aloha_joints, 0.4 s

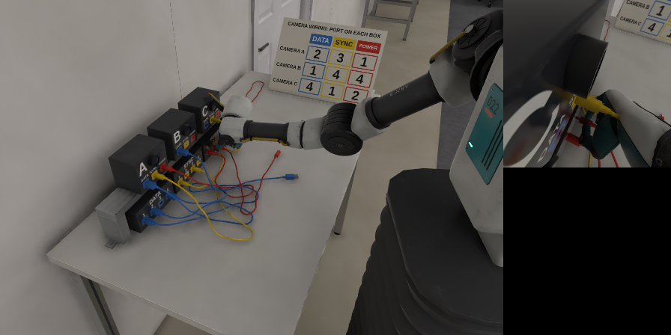R joints 34 23 45 -7 -63 109, 561 -538 20, 45 12 -88, -27 -93 -26, 1, tips 17 34 106, 19 56 109, 7 45 63, -11 43 56, -22 42 51. Torso joints 452. Base. Camera 356 435 722, 8 -78 -62, -99 -11 1
[0.586, 0.399, 0.794, -0.119, -1.102, 1.908, 0.01, 0.017, 0.034, 0.106, 0.019, 0.056, 0.109, 0.007, 0.045, 0.063, -0.011, 0.043, 0.056, -0.022, 0.042, 0.051, 0.452, 0.000, 0.000, 0.000]

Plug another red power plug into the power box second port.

[0.546, 0.406, 0.863, -0.107, -1.144, 1.909, 0.00, 0.018, 0.042, 0.103, 0.020, 0.048, 0.105, 0.007, 0.045, 0.063, -0.011, 0.043, 0.056, -0.022, 0.042, 0.052, 0.452, 0.000, 0.000, 0.000]
